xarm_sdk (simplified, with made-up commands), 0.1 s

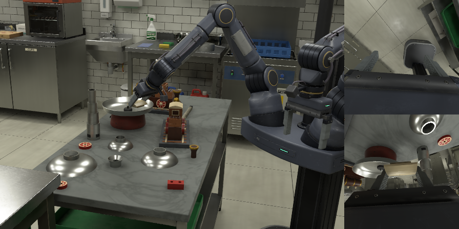R 527 -462 963, 19 -64 -75, 96 28 0, 64. L 422 319 1053, 0 0 -100, 0 -100 0, 110. Base. Camera 1290 960 1441, -53 -79 -31, -84 54 3
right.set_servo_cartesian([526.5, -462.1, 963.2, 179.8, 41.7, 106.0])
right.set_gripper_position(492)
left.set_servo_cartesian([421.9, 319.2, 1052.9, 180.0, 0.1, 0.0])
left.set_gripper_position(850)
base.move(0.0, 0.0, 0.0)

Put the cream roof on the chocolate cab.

right.set_servo_cartesian([484.0, -506.9, 972.5, 179.8, 41.7, 98.1])
right.set_gripper_position(418)
left.set_servo_cartesian([421.8, 319.0, 1053.0, 180.0, 0.0, 0.0])
